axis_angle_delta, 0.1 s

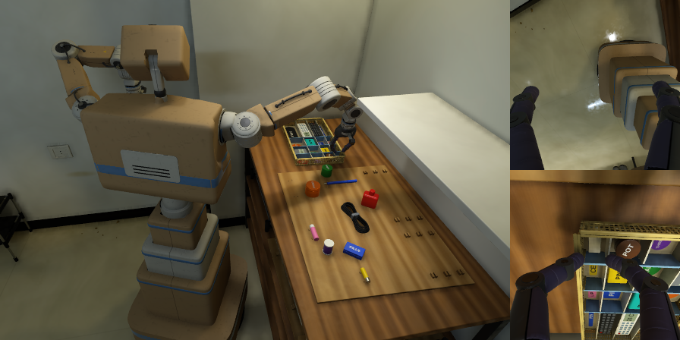R 434 -624 62, 19 6 -98, -32 95 0, 23, tips 0 -20 146, 0 20 147. L 306 270 165, 0 0 -100, 0 -100 0, 126, tips 0 75 146, 0 -74 147. Base. Camera -865 -486 882, 78 15 -60, 20 -98 1

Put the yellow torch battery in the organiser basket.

right position: -0.2 0.0 0.3; rotation: -0.85 0.52 -0.01 0.4; gripper: 2.6; thumb: 0.0 -0.3 0.0; index: 0.0 0.4 0.0
left position: 0.0 0.0 0.0
base: 0.0 0.0 0.0
